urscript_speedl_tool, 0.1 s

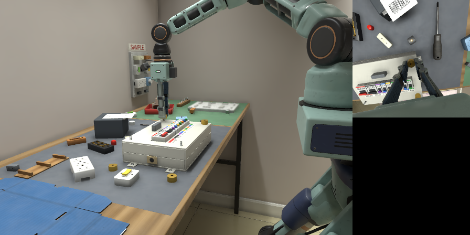R -51 211 969, 0 100 -1, 28 1 96, 23. Base. Camera 1093, 0 23 97, 100 2 0

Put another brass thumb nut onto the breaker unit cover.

speedl(in_tool([0.000, 0.000, 0.009, 0.00, 0.00, 0.00]), a=5)
rq_move(232)
set_base([0.000, 0.000, 0.00])
